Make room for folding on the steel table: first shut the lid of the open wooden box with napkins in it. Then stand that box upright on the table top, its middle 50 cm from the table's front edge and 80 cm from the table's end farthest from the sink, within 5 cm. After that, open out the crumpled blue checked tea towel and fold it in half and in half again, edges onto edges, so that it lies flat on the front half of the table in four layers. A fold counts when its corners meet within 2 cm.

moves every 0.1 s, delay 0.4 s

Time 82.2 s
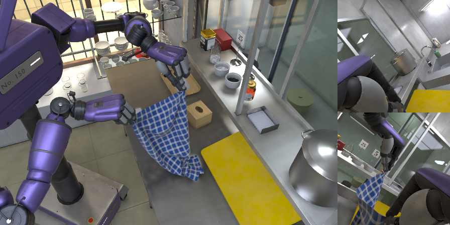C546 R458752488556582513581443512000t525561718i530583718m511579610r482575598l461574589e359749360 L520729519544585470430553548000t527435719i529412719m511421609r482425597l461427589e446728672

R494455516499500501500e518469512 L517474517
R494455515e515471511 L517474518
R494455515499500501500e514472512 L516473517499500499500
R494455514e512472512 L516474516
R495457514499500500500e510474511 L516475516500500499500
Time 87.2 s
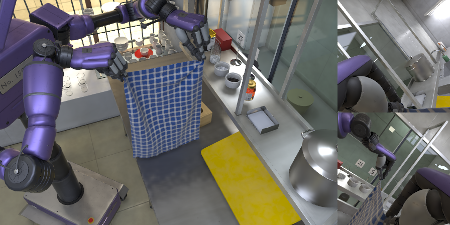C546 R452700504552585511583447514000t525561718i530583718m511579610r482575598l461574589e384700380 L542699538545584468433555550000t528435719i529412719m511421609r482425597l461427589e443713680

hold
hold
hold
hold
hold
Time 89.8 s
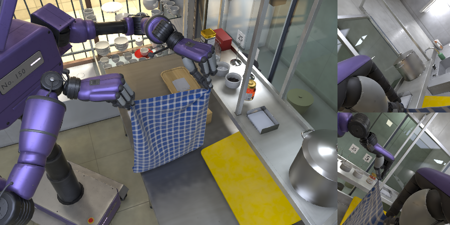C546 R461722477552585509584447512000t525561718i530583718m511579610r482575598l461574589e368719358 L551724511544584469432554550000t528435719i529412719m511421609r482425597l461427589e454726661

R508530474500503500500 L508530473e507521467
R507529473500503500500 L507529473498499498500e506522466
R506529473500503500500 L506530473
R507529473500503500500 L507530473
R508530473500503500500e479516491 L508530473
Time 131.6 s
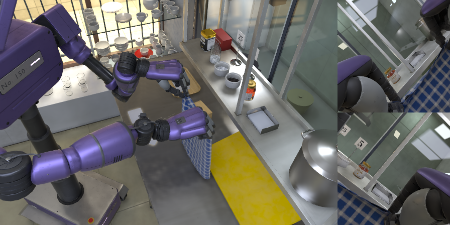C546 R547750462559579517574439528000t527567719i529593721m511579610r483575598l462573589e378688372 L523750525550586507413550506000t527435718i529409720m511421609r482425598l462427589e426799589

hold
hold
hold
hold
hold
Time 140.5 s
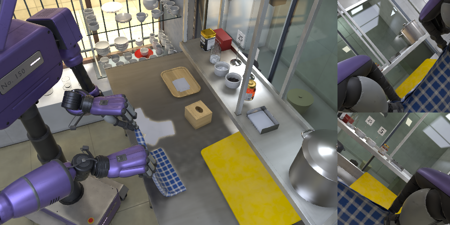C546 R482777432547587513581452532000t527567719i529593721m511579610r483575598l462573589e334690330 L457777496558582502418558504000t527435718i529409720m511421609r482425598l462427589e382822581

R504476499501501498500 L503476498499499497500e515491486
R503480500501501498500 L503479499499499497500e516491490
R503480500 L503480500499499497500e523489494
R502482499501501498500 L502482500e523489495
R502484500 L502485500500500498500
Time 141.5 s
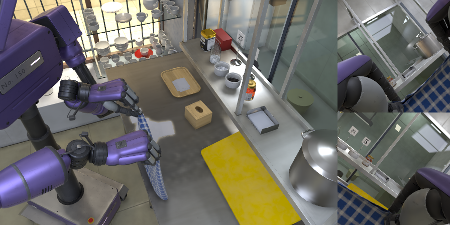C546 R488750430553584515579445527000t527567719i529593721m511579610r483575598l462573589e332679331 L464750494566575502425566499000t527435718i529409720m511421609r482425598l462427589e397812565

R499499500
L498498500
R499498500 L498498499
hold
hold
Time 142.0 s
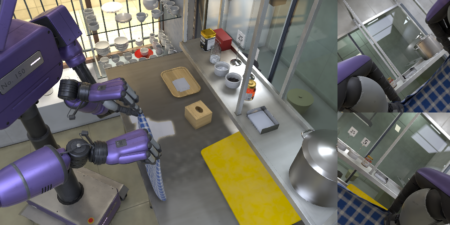C546 R488750430553584515579445527000t527567719i529593721m511579610r483575598l462573589e332679331 L464750494566575502425566499000t527435718i529409720m511421609r482425598l462427589e397812566

hold
L498499501
hold
hold
hold
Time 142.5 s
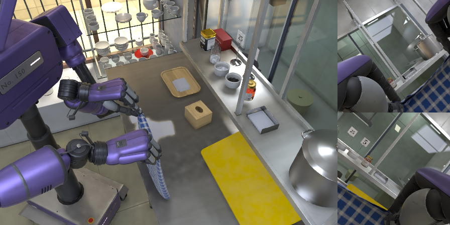C546 R488750430553583515579445527000t527567719i529593721m511579610r483575598l462573589e332679331 L464750494566575502425566499000t527435718i529409720m511421609r482425598l462427589e397812565

hold
hold
hold
hold
hold
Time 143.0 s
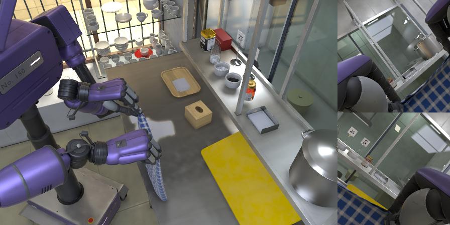C546 R488750430553583515579445527000t527567719i529593721m511579610r483575598l462573589e332679331 L464750494566575502425566499000t527435718i529409720m511421609r482425598l462427589e397812565

hold
hold
hold
hold
hold
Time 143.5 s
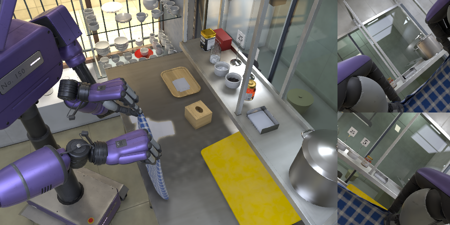C546 R488750430553583515579445527000t527567719i529593721m511579610r483575598l462573589e332679331 L464750494566575502425566499000t527435718i529409720m511421609r482425598l462427589e397812565

hold
hold
hold
hold
hold
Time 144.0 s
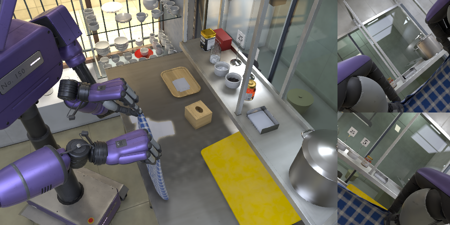C546 R488750430553583515579445527000t527567719i529593721m511579610r483575598l462573589e332679331 L464750494566575502425566499000t527435718i529409720m511421609r482425598l462427589e397812565

hold
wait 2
R501504501 L501503501
R504509502 L503508502
R506512504 L505511503
R507510504 L507511504
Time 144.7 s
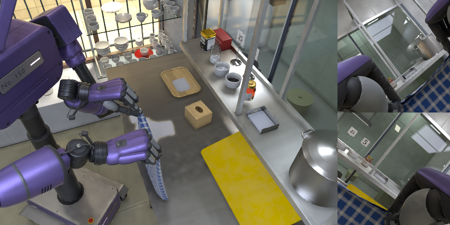C546 R488750430553583515579445527000t527567719i529593721m511579610r483575598l462573589e332679331 L464750494566575502425566499000t527435718i529409720m511421609r482425598l462427589e397812565

R509509505 L510509506500500501500
R512507506 L513506507e508500514
R515506507 L515505507e510499514
R517505507500501499500 L517505507500500501500e509499513
R516504508 L516504507e508499512
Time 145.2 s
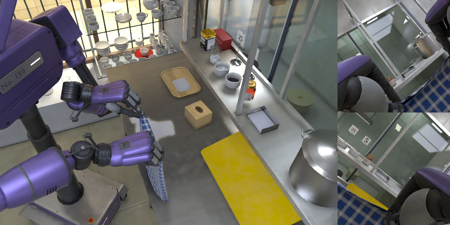C546 R491755431553584514579445527000t527567719i529593721m511579610r483575598l462573589e335683332 L466755495566575503425566499000t527435718i529409720m511421609r482425598l462427589e396814570

R516503508500501498500 L516502508500500500500
R516504508 L515503507500501500500
R516504508 L516504508500501501500
R517504508e521513514 L517505508
R516505507500501498500e523514516 L516504507500500500500
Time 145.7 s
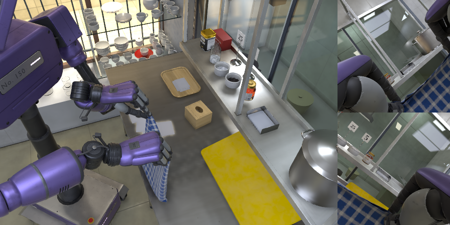C546 R501759434553584514580446527000t527567719i529593721m511579610r483575598l462573589e345686337 L476759499563577503423563500000t527435718i529409720m511421609r482425598l462427589e399814577

R515506507 L515505507500500500500
R515506507 L516506507500500500500
R517509508501501498500 L518509508500500500500
R520512509 L521512509500500501500
R523518510 L524516510500501501500e507500520
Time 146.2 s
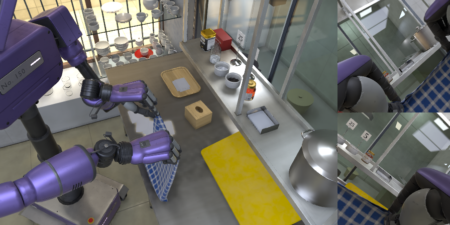C546 R510762438553584514579445526000t527567719i529593721m511579610r483575598l462573589e352688342 L485762502561579503421561501000t527435718i529409720m511421609r482425598l462427589e401814582

R526520511500502498500 L526520511500501501500e509498525
R526522512 L527522511500501501500e513495529
R526521512500502497500 L527522511499500501500e511495527
R525522510 L526522512499500501500e507497521
R525523510501502496500 L526522511500501501500
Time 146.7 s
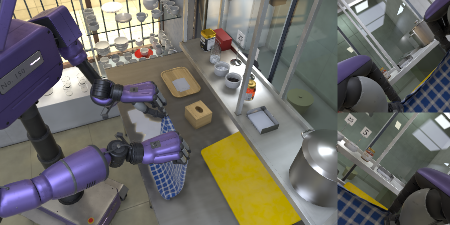C546 R521769442554583514579444526000t527567719i529593721m511579610r483575598l462573589e360696349 L496768506558581503419558502000t527435718i529409720m511421609r482425598l462427589e403814589

R525522511 L526522511500501501500
R525523511 L527523511500501501500
R525522511 L526523511500501501500
R525522511500502497500e520538539 L526523511500501501500
R525521511e518540541 L526522511499500501500
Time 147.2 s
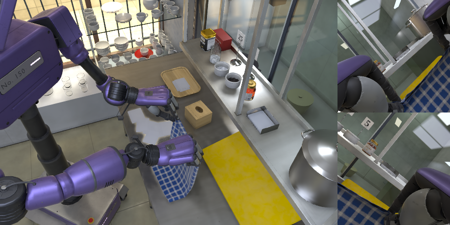C546 R536782448555583513579444524000t527567719i529593721m511579610r483575598l462573589e372708361 L511781512555584503416555503000t527435718i529409720m511421609r482425598l462427589e406813602

R525521512501502496500e517541544 L526522511499500501500
R525522511e517542548 L526523511500501501500
R524520510500502496500 L525521511500501501500
R518517509 L521517509
R513510507 L515511507499500500500
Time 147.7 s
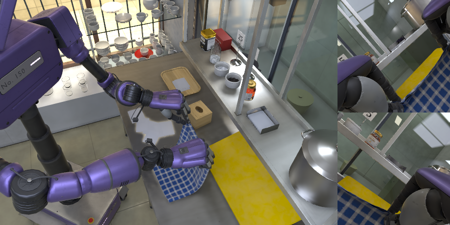C546 R551795453555582513579443523000t527567719i529593721m511579610r483575598l462573589e381721376 L527795517551586503414550504000t527435718i529409720m511421609r482425598l462427589e407812610

R505502504500502497500 L506505504e507495500
R500498501 L500500501
hold
hold
R498498501500501499500 L499499500500500499500
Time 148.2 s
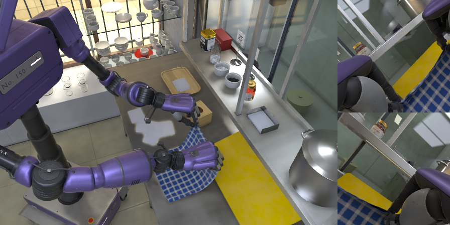C546 R564807458557581513578442522000t527567719i529593721m511579610r483575598l462573589e387733393 L539806522547588502412547505000t527435718i529409720m511421609r482425598l461427589e409811614

R498499501
hold
hold
hold
hold
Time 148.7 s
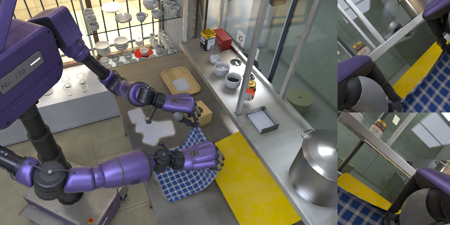C546 R564807458558580512578440521000t527567719i529593721m511579610r483575598l462573589e386736394 L540806523548588502412548505000t527435718i529409720m511421609r482425598l461427589e409811615

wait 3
R498508500
R498519500
R497526500
R497526500
R497526499
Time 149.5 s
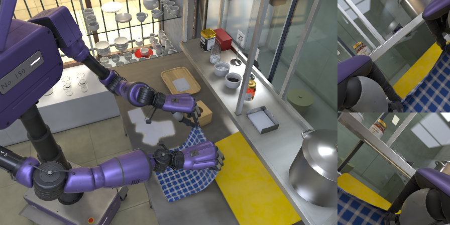C546 R564808458558580512578440520000t527567719i529593721m511579610r483575598l462573589e386737395 L540806523548588502412548505000t527435718i529409720m511421609r482425598l461427589e409811615

R497525500t501516495i502485495r499500500
R496519500t500507497i500497499m500499503r499499503l501499503
R496512498t500490499i499513500m500499506r499499507l502497509
R496503497500501498500t500480499i498521499m500498517r501494512l501497508
R495500497t500475500i498524500m500499510r500496513l501497511
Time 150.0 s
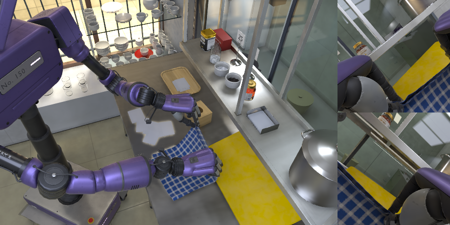C546 R564822458558581512578441521000t527567719i529593721m511579610r483575598l462573589e384747400 L540806522548588502412548505000t527435718i529409720m511421609r482425598l461427589e409811615

R494498499t500484500i498518500r500498509
R492498500500500500500i499509500m499500504r500500504l501499504
R487496502500500501500m499499506r500500502l501500502
R479495505500499502500i500501499
R469496508499498503500e501481482
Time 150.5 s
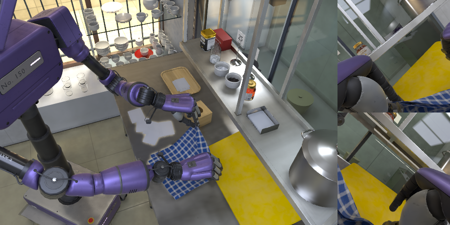C546 R562829457559580512577440521023t526546718i527614720m511577624r483570612l462569601e381756403 L540806523548588502412548505000t527435718i529409720m511421609r482425598l461427589e409811615

R461497510499498505500m500500501e501475477
R458500512499498507500e501474479
R457504515499497508500e502474483
R458507517499496508500m499500500e504475488
R459509519499496508500e505477492
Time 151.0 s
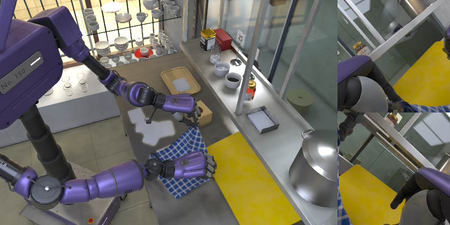C546 R551827459558581511578441521028t526543718i527620719m511576629r483570616l463568604e378754391 L540806523548588502412548505000t527435718i529409720m511421609r482425598l461427589e409811615

R460512522499497507500e507482498
R462514524499497507500i501500500
R464515526499497507500
R465517526499497506500m499500500
R465517527499497506500e507497509
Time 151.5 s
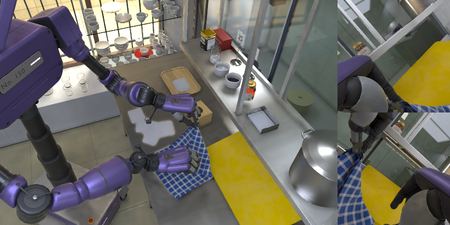C546 R529828467551585511582448523028t526543718i527620719m510576630r483570616l463568604e373747376 L540806522548588502412548505000t527435718i529409720m511421609r482425598l461427589e409810615

R466517526499498506500e508496510
R467515526499498505500e508498510
R466517527498498505500m499500500e507501511
R466517527498498505500e506503511
R466516527499498505500e506502511
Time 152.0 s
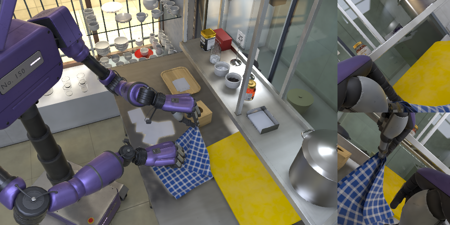C546 R510835480544589512585454526028t526543718i528620719m509576630r483570616l463568604e371747374 L540806522548588502412548505000t527435718i529409720m511421609r482425598l461427589e409811615

R466515525499498505500m499500500
R469514524499498505500i501500500m498500500
R474513519499498504500
R482509513e505500508
R490504507500499502500i502501500m499500500e506496506
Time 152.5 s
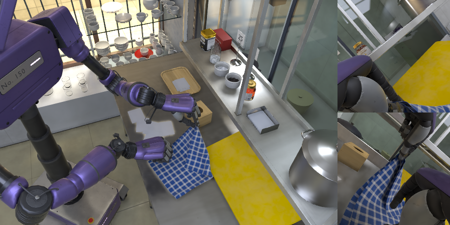C546 R491844494538592511588461528028t526543718i529620719m509576630r483570616l463568604e371751377 L540806523548588502412548505000t527435718i529409720m511421609r482425598l461427589e409811615

Rm499500500e505496505
Rm498500500
hold
hold
hold
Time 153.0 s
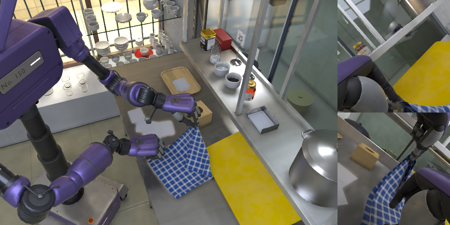C546 R483848500535593511588464529028t526543718i532620719m507576630r483570616l463568604e372754379 L540806523548588502412548505000t527435718i529409720m511421609r482425598l461427589e409811615

hold
R497501501499500503500i501500500m499500500 L499498501500500501500
R496503501497500507500 L500498501500500503500
R496503501496500510500 L500498501500500504500
R495503500496500511500m499500500 L500499501500499505500
R495502500496500511500 L500498500499499505500
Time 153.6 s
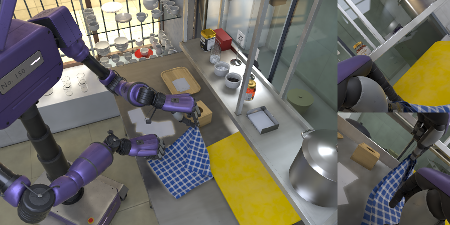C546 R483848500534594511589465530028t526543718i533620719m506576630r483570616l463568604e372753379 L540806523548588502412548505000t527435718i529409720m511421609r482425598l461427589e409811615

R495503500496500511500 L500497500499499504500
R496503501496500511500m499500500e520470521 L500497500500499504500
R495503501496500512500e519471523 L500499501500499504500
R495502500496500511500i500499500m499500501 L500499501500500504500
R495503500495500511500i501500500m499500501 L500497501500500504500
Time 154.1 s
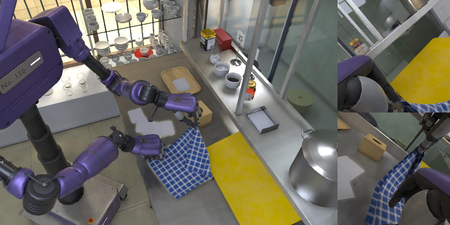C546 R480851500518598506593482531028t526543718i535620720m505576630r483570616l463568604e380741384 L540806523541591502409541504000t527435718i529409720m511421609r482425598l461427589e412809612

R495504501495500511500m498501501 L500497500499499505500
R496504501496500510500e508502522 L500498501499499505500
R496506500497500507500e502515514
R495510500498500504500m499500500e500521512 L499498500500500501500
R496511500e497524507 L499498500501499501500
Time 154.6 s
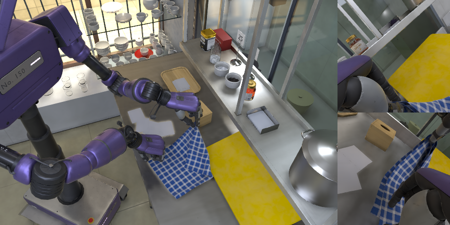C546 R476855499494600498594507532028t526543718i536620720m504576630r483570616l463568604e389726396 L540806522533594501406533503000t527435718i529409720m511421609r482425598l461427589e416807608

R498510501500500500500e496523505
R498507500i498499500m501500500e497518504 L499499500500500500500
R496505499i495502501m502501501e497512502 L498500500
R490505497i493503501m503501501e494516497 L496501501500500501500
R484505493i492502501m503501501e493516493 L494501500500500502500
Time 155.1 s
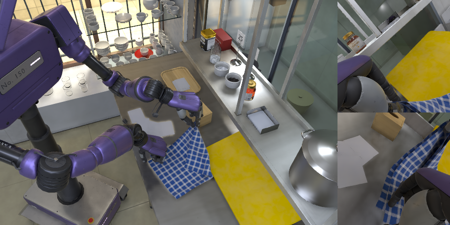C546 R475859499483598494593518532028t526543718i537619719m503576630r482570616l463568604e389732400 L540806523529596501404529501000t527435718i529409720m511421609r482425598l461427589e418806606

R479506491i493501501e493511490 L493502498499500503500
R478506491499500501500i493499500m502501501e495507492 L493502497499499503500
R478506491i494497500e496505493 L493502499500499504500
R478506492i493495499m501502502 L493502499500499504500
R479506491 L493502498500499503500
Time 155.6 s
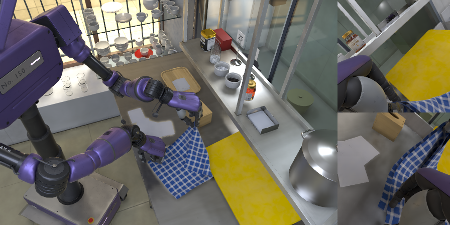C546 R471859498485599495593516532029t526543718i530622720m507575629r483570616l463568604e386736394 L538807522527596501404527501000t527435718i529409720m511421609r482425598l461427589e418806606

R479506492i495493499m500502502 L492502498500500503500
R478506492i496492499m500502502 L492502499500500503500
R478506492i496491499 L493502499500500504500
R479506492i496490498m501502502 L493502498500499504500
R481506493 L494501498
